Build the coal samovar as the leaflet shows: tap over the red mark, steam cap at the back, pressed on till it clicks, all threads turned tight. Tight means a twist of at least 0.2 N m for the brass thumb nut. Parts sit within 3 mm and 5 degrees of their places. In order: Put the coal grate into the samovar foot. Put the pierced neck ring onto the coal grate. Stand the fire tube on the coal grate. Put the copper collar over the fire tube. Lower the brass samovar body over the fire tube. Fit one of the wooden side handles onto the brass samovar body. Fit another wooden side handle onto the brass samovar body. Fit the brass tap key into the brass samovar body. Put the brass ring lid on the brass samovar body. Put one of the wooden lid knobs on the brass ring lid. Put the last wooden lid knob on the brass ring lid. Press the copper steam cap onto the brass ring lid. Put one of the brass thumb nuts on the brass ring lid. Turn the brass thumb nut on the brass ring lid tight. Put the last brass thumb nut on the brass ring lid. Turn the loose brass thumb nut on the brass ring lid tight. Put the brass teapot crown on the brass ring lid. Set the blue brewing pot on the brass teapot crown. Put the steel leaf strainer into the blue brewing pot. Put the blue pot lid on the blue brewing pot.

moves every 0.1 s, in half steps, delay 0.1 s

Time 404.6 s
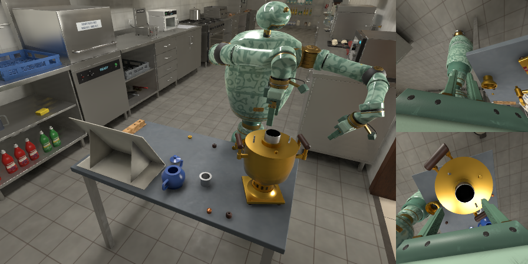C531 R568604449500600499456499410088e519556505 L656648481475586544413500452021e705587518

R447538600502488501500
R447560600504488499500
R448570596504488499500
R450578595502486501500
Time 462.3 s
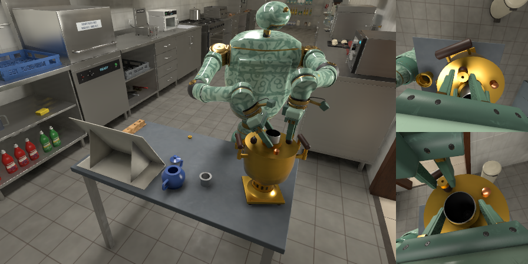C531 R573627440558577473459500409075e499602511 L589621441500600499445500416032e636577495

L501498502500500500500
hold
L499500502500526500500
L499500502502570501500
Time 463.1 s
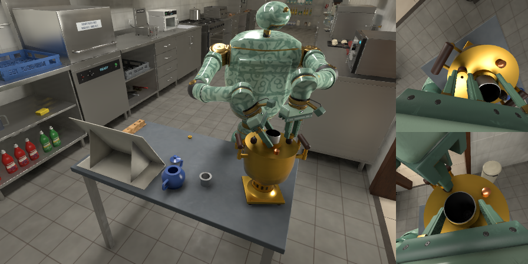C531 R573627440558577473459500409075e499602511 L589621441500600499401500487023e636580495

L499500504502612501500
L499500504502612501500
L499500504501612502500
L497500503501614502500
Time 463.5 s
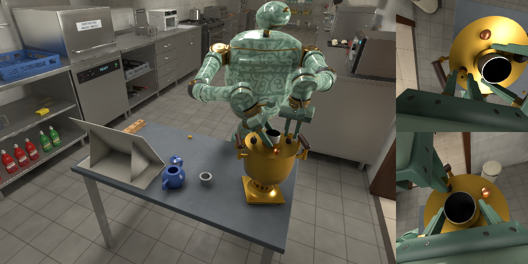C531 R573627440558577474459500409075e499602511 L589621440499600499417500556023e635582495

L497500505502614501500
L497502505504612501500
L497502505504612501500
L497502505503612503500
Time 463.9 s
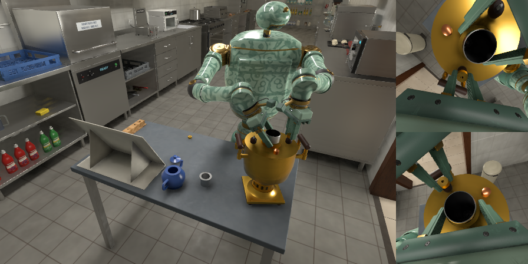C531 R573627441558577474459500409075e499602511 L589621440500600500497500600023e633584495

L497502505503612503500
L497502505504614501500
L498502506504614501500
L498502506504612501500
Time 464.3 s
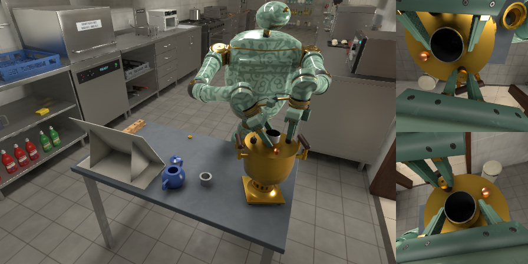C531 R573627441558577474460500409075e499602511 L589621440500600500573500569023e631586496

L498502506504612501500
L498502506504612501500
L498502506504614501500
L498502506504612501500
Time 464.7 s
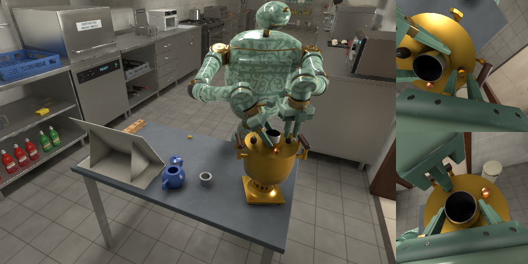C531 R573627441559577474460500408075e499602511 L589621440501600500600499492023e629587496

L498502506504612501500
L498502506504612501500
L499502504504614501500
L499502504503614503500
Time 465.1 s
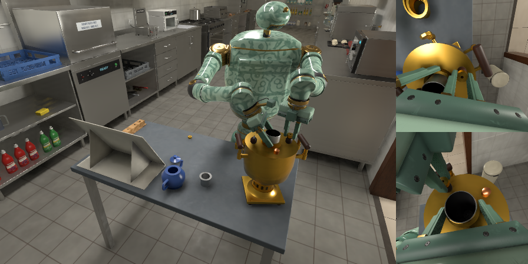C531 R573627441559577474460500408075e499602511 L589621440501600500561499420023e628588497

L499502504503588503500
L499502504502542501500
L499502504502510501500
hold
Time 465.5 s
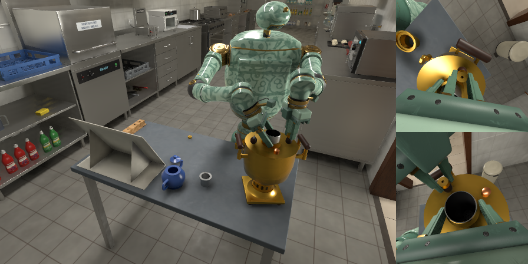C531 R573627441559577474460500408075e499602511 L589621440501600499525499403023e628589497

hold
L499502504502500501511
hold
hold
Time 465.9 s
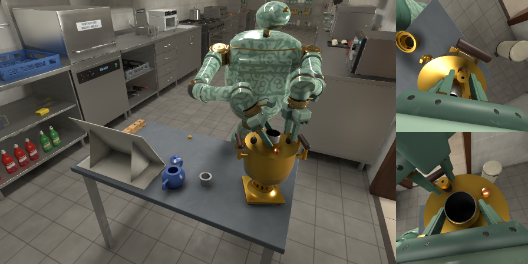C531 R573627440558577474459500409075e499602511 L589621441501600500524500403034e628590497

hold
L499498502500474500500
L499498502500428500500e509488496
L502498501499398498500
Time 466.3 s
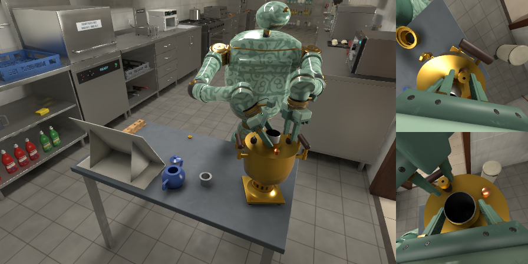C531 R573627440558577473459500409075e499602511 L589621441501600500547500412034e628589497

L502498501499388498500
L499498502498386499500e512488495
L502498501498386499500
L502498501499386498500
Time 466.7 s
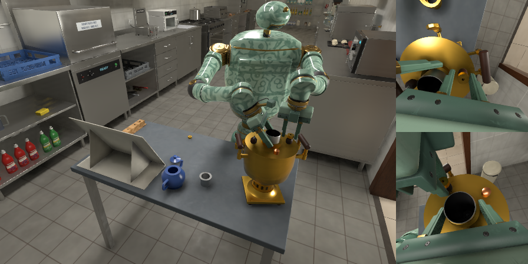C531 R573627440558577473459500409075e499602511 L589621441500600501597500476034e631586496

L499500502501386498500
L499498502498388499500
L502498501498388499500
L500498500498386499500
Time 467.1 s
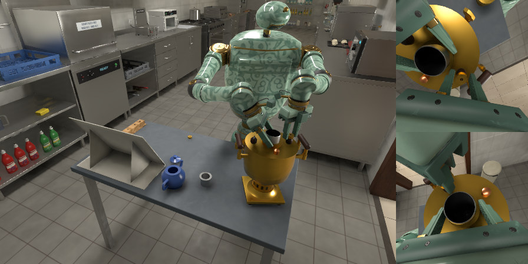C531 R573627440558577473459500409075e499602511 L589621441500600501588500548034e631585496

L499498502501386498500
L499498502501388498500
L501498502498386499500
L500498500498386499500
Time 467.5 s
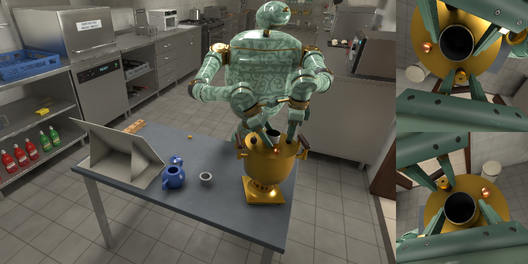C531 R573627440558577473459500409075e499602511 L589621441499600501512500599034e634583495

L500498500500388500500
L500498500501388498500
L501498502501386498500
L501498502498386499500
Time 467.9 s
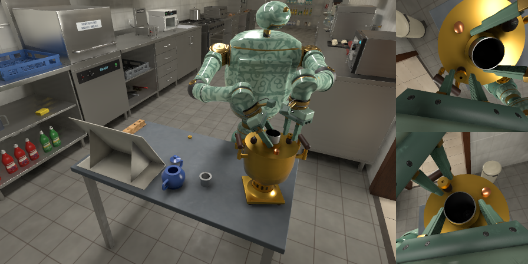C531 R573627440558577473459500409075e499602511 L589621441499600500433499575034e635581495

L500498500498388499500
L500498500500388500500
L499498502500386500500
L502498501498386499500
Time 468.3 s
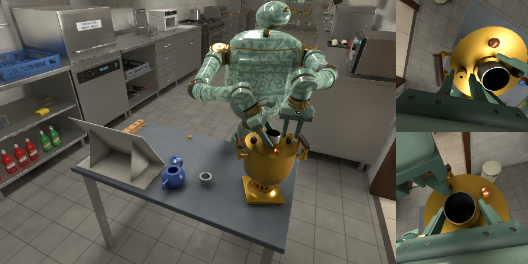C531 R573627440558577473459500409075e499602511 L589621441499600500400499500034e636578495

L502498501498388499500
L502498501498386499500
L499498502500386500500
L499498502500412500500e498478499
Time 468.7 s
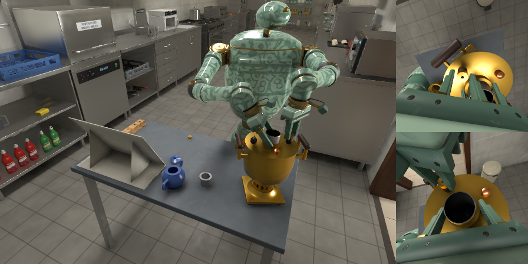C531 R573627440558577473459500409075e499602511 L589621441500600499427499432034e637576495

L499498502500458500500
L502498501500490500500
hold
L499498502
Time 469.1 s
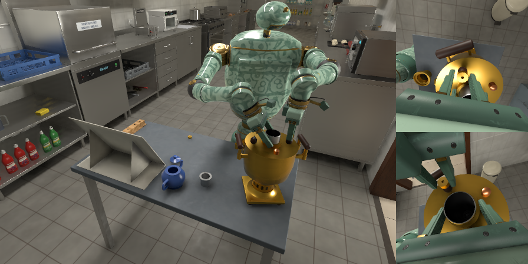C531 R573627440558577473459500409075e499602511 L589621441500600500450500414034e637573495

L499498502500500500466
hold
R499498502500502500500 L499500502
hold
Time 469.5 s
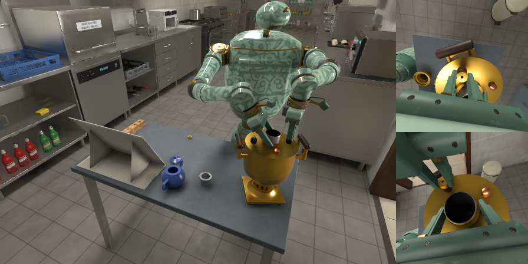C531 R573627440558577473459500409075e499602511 L589621441500600500450500414023e636573495

L499500502500526500500
L499500502500572500500
R500498500 L499500502500606500500
L499500502501616502500
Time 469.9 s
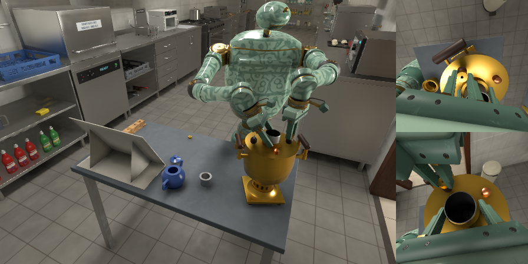C531 R573627440558577473458500409075e499602511 L589621441500600499417500445023e637575494

L499500502502616501500
L499500504502616501500
L499502504502618501500
L499502504502618501500
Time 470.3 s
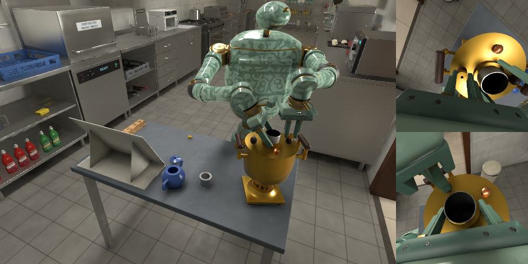C531 R573627440558577473458500409075e499602511 L589621441499600499404500528023e636579494

L499502504502616501500
L497502503504616501500
L497502505504616501500
L497502505503618503500
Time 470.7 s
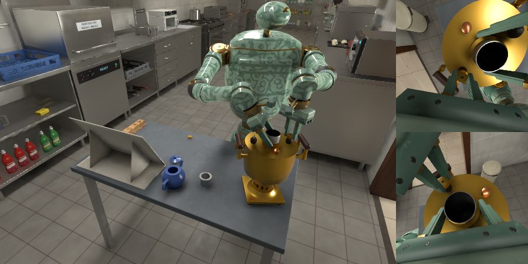C531 R573627440558577474459500409075e499602511 L589621440500600500459500591023e635581495

L498502506503618503500
L498502506503618503500
L498502506504616501500
L498502506504616501500
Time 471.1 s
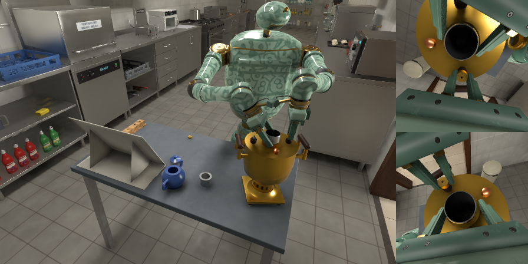C531 R573627441558577474459500409075e499602511 L589621440499600500544500590023e633584495

L498502506504616501500
L498502506504618501500
L498502506504618501500
L498502506504616501500
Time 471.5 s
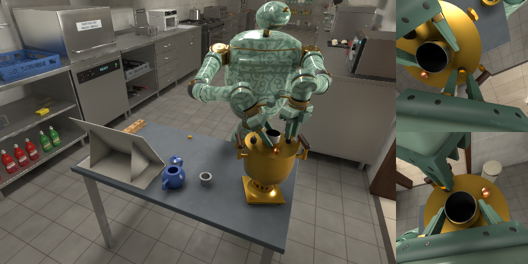C531 R573627441558577474459500409075e499602511 L589621440500600501597500524023e631585496

L498502506504616501500
L498502506502618501500
L498504506503618503500
L499504504503616503500
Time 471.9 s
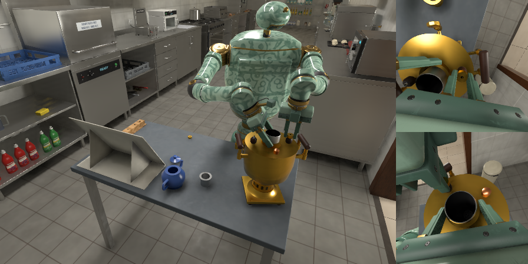C531 R573627441558577474460500409075e499602511 L589621440501600500581499441023e630587496

L499504504504616501500
L499504504504616501500
L499504504504592501500
L499504504502544501500
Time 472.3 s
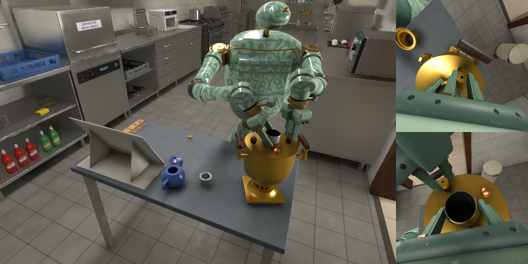C531 R573627441558577474460500409075e499602511 L589621440501600499521499402023e629588497

L499502504502512501500
hold
hold
L499502504502498501511
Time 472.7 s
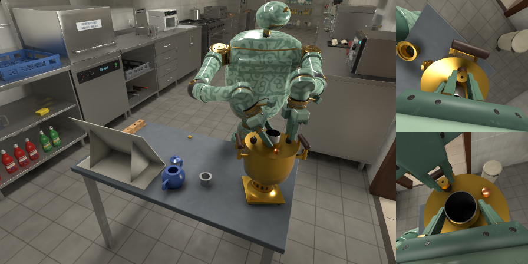C531 R573627441558577474459500409075e499602511 L589621441501600499509499400023e628589497

hold
hold
hold
L501498502500474500500
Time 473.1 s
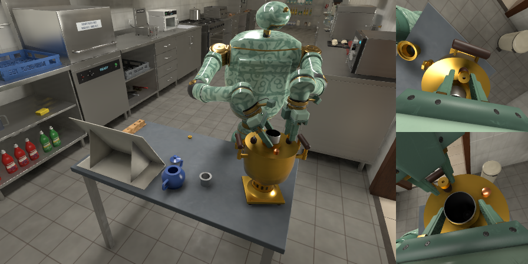C531 R573627440558577473458500409075e499602511 L589621441501600500510500400034e628589497

L502500501500430500500
L500500500498398499500
L499498502499388498500
L499498502499386498500
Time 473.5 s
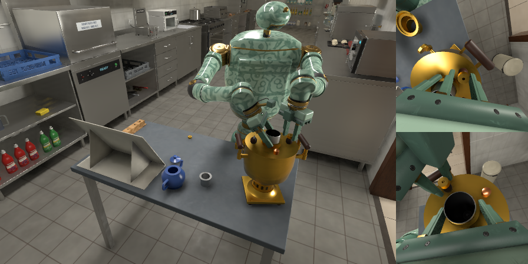C531 R573627440558577473458500409075e499602511 L589621441501600501568500427034e629588497

L502498501498386499500
L501498502498386499500
L501498502499388498500
L500498500501388498500
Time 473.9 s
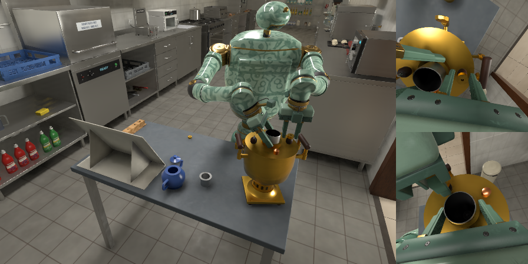C531 R573627440558577473458500409075e499602511 L589621441501600501600499492034e630587496

L500498500500386500500
L499498502498386499500e514490495
L499498502499386498500
L502498501499386498500
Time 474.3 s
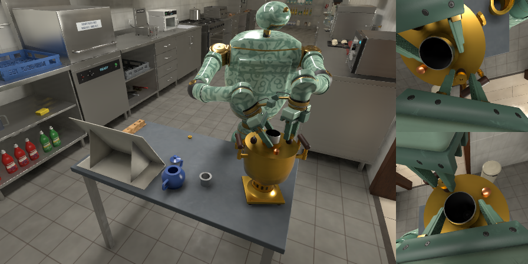C531 R573627440558577473458500409075e499602511 L589621441500600501564499577034e632584495

L501500502498386499500
L499498502498388499500
L500498500500388500500
L500498500500388500500
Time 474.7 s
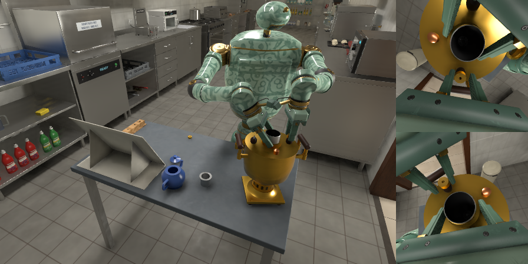C531 R573627440558577473458500409075e499602511 L589621441499600501485499599034e634583495

L502498501501386498500
L499498502500386500500
L499498502498388499500
L502498501498388499500
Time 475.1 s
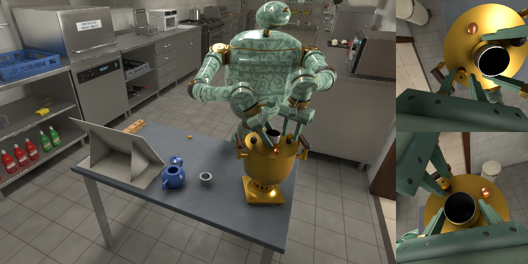C531 R573627440558577473458500409075e499602511 L589621441499600500416499555034e636580495

L502498501498386499500
L500498500500386500500
L500498500500386500500
L499498502500388500500e502478501
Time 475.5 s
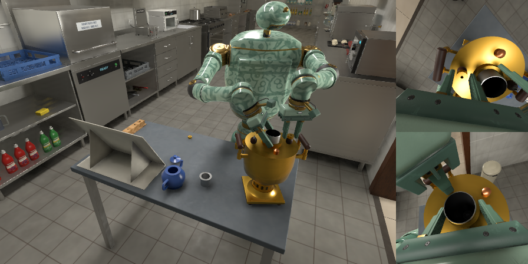C531 R573627440558577473458500409075e499602511 L589621441499600499404499473034e636578494

L501498502499388498500
L502498501498412499500
L499498502500458500500
hold
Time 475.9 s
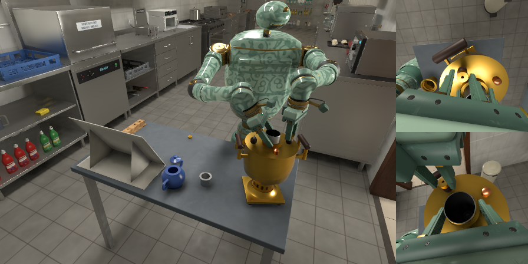C531 R573627440558577473458500409075e499602511 L589621441500600500436500423034e636574495

L499498502500500500500
hold
L502498501500500500466
hold
hold
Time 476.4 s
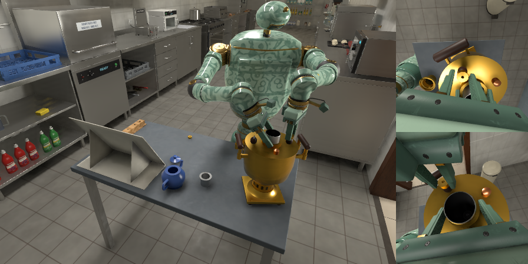C531 R573627440558577473459500409075e499602511 L589621441500600500437500423023e636574495

hold
L499498502500526500500
L499500502500570500500
L499500504501600502500
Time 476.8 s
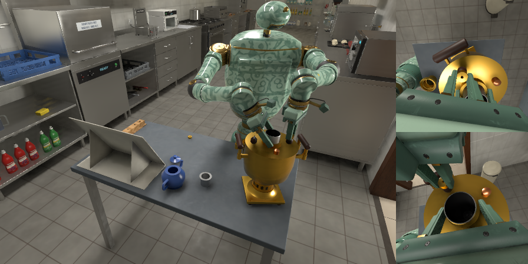C531 R573627440558577473458500409075e499602511 L589621441500600499426500433023e636575495

L499500504501610502500
L499500504502612501500
L499500504502614501500
L499500504501612502500
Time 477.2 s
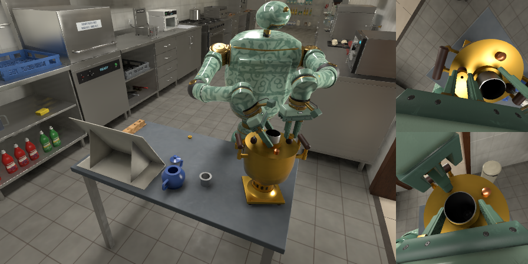C531 R573627440558577473458500409075e499602511 L589621441500600499400500508023e636579495

L499500504501612502500
L497500503502612501500
L497500503502614501500
L497502505504612501500
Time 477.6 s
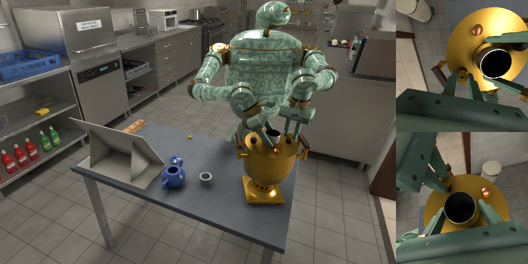C531 R573627440558577473459500409075e499602511 L589621440499600499439500579023e635581495

L497502505504612501500
L497502505503614503500
L498502506503614503500
L498502506504612501500
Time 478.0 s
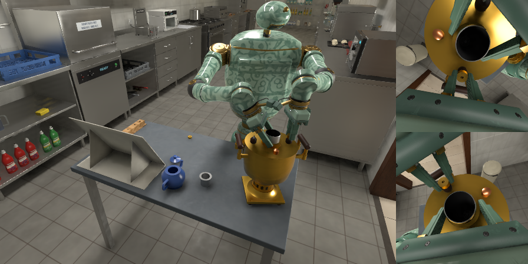C531 R573627441558577474459500409075e499602511 L589621440499600500508500600023e634583495

L498502506504612501500
L498502506504612501500
L498502508504612501500
L498502506504612501500
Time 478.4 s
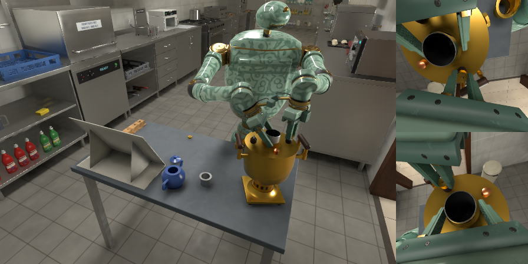C531 R573627441558577474459500409075e499602511 L589621440500600500585500552023e632585496

L498502506504614501500
L498502506502614501500
L498502506502612501500
L498502506504612501500
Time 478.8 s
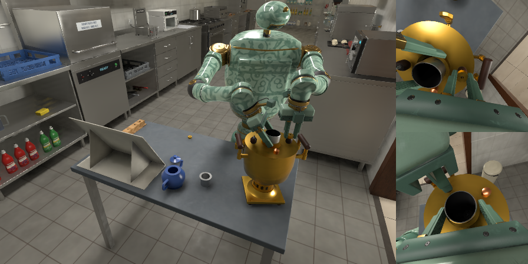C531 R573627441558577474460500408075e499602511 L589621440501600500596499471023e630587496

L499502504504612501500
L499502504504612501500
L499502504504614501500
L499502504504588501500
